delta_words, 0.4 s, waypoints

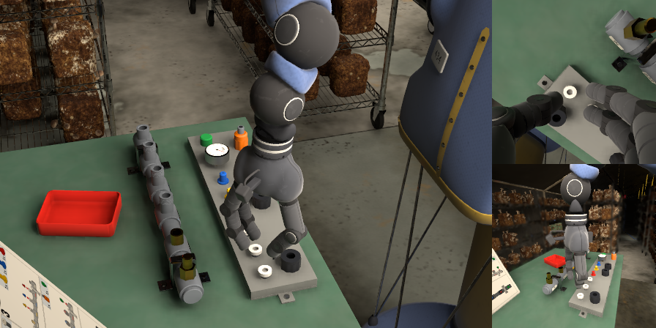R 31 777 886, -6 100 0, -82 -5 58, 25, tips 0 -25 176, 15 23 178, -15 23 178. Camera 862, 0 58 82, 100 -1 0

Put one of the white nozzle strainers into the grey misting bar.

R right 2 down 19 near 1 ccw 3 tipright 3 open 1t500500501i500501500m500501500
